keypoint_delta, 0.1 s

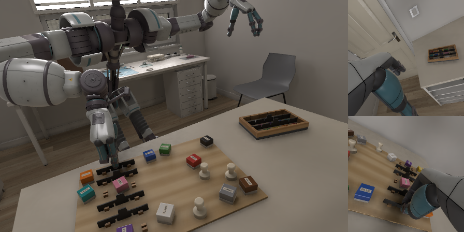R -228 384 491, 3 100 -7, 17 -7 -98, 0, tips 21 47 153, 25 66 155, 9 54 86. L 332 102 1063, 0 100 0, -70 0 71, 119, tips 22 14 152, 30 -130 154, 6 -130 154. Camera 425, -4 44 89, 100 10 0

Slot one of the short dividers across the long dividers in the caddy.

R502479500t501507498i501493498m500500497 L500500500
